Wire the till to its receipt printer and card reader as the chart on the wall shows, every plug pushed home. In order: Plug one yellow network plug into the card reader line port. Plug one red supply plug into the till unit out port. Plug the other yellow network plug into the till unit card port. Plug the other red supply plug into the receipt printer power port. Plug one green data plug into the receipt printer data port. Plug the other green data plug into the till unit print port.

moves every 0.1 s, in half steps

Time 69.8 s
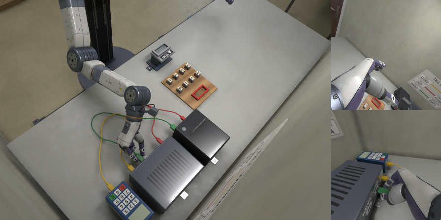C559 R506732336543580457429500430005t514532625i516559626m507545563r490543556l478542551e445716430 L568650461500530405400494498096t515512623i521394624m504394625r487393622l472396602e577697547

Rt504525491i504475490
R506502499t506533486i506466483m500500501l500500501
R508502499502500498500t506533485i504464481
R510502499502502498500i505464481
R510502497502502498500t507533485l501500500
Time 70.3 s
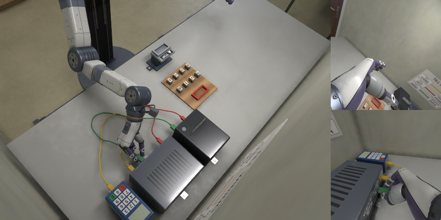C559 R506732335543580457428501431004t513533624i516559627m507545563r490543556l478542551e446716429 L568650461500530405400494498096t515512623i521394624m504394625r487393622l472396602e577697547

R512502497504500496500
R514502496504500496500
R516504496504502496500
R517504494504502496500
R517504494
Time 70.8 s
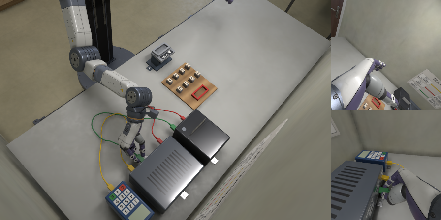C559 R507732335544580459426506433003t512534624i515560627m507545563r490543556l478542551e448715429 L568650461500530405400494498096t515512623i521394624m504394625r487393622l472396602e577697547

R519504494502500498500t510532486i508464482m500500499
R521506494
R523506491
R519504492
R519502492500498498500t507532485i508464481
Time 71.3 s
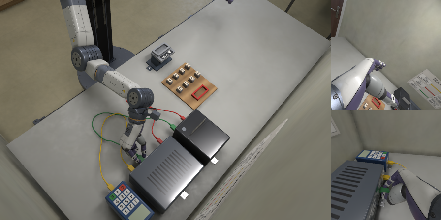C559 R508732334544580459426507433003t511534624i515560627m507545563r490543556l478542551e450713429 L567650461500530405400495498096t515512623i521394624m504394625r487393622l472396602e577697547

hold
R519504492
hold
hold
R506502497t507524491i505471488
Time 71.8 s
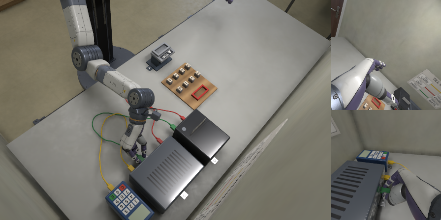C559 R509732334544580459426507433003t509535623i515560627m507545563r490543556l478542551e451713428 L568650461500530405400494498096t515512623i521394624m504394625r487393622l472396602e577697547

R498502502t503509498i502490497
R498502502t500499500i500501500
R500500500t499497500i499503500
R500500500t499495499i499504499
R498496500t502484500i499515498m500499505r500498503l501498502
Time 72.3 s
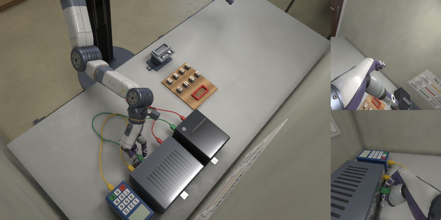C559 R509732334545580459427507432009t509530623i515564627m507545563r490543556l478542551e449714429 L568650461500530405400494498096t515512623i521394624m504394625r487393622l472396602e577697547

R491476507t504477500i500523497m500499504r500499503l500499502
R482452516t504483501i500517499m500499508r500498506l501498505
R467432530496492498500t503491500m500499507r500499504l500499504e457510495
R454424541492484497500t502498500i500500501m500500506e433516497
R445428548487478495500r500500502l500500502e416522505
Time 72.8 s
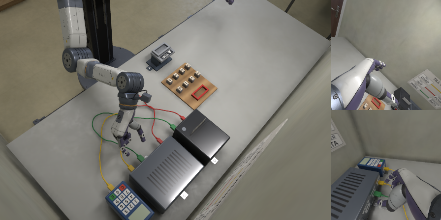C559 R502718340548578459430506429038t514511624i515584625m507543572r490541562l478540556e441716428 L568650461500530405400494498096t515512623i521394624m504394625r487393622l472396602e577697547

R443438549485474496500i500499500m500500502r500500502
R450452542488476497500r500500502l500500502
R467466530492484497500r500500502
R484484516496492498500r500500502
R494496505l501500501
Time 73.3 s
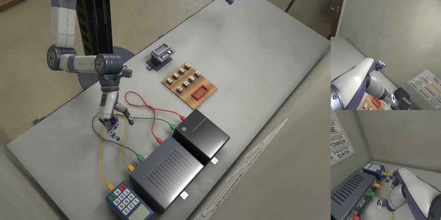C559 R492707350557572461443500418037t515510624i515583625m507543574r490541565l478540559e424720431 L568650461500530405400494498096t515512623i521394624m504394625r487393622l472396602e577697547

R500500500500498500500r500499501
hold
hold
hold
hold
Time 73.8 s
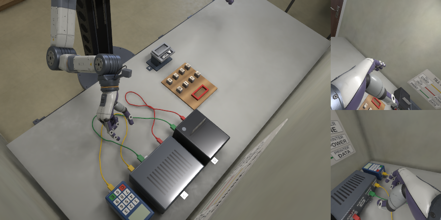C559 R492707350557572461444500417037t515510624i515583625m507543574r490540566l479539559e424720431 L568650461500530405400494498096t515512623i521394624m504394625r487393622l472396602e577697547

hold
hold
hold
hold
hold
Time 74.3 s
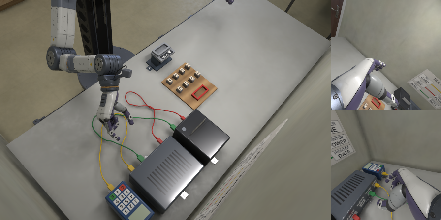C559 R492707350557572461444500417037t515510624i515583625m507543574r490540566l479539559e424720431 L568650461500530405400494498096t515512623i521394624m504394625r487393622l472396602e577697547

done
